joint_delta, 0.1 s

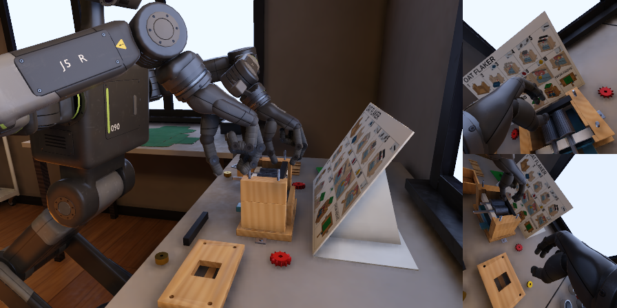R joints 91 69 -65 120 87 -73 19, 448 -244 221, 0 0 -100, 85 53 0, 26, tips 15 26 125, 24 67 125, 6 67 125, -10 40 66, -21 39 59. L joints 109 23 -100 108 59 -76 94, 513 7 161, 5 -9 -99, -100 -1 -5, 28, tips 15 -24 124, 24 -66 125, 6 -67 125, -10 -42 60, -22 -40 54. Torso joints 226. Base. Camera 573 -701 377, -25 93 -28, 97 25 -2

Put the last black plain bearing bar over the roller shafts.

R500500500500500500500501t500501500i500499500m500500500r500500500l499500500 L506501507498510496492499t500498500i500500500m501500500r500503504l501502503 B500500500
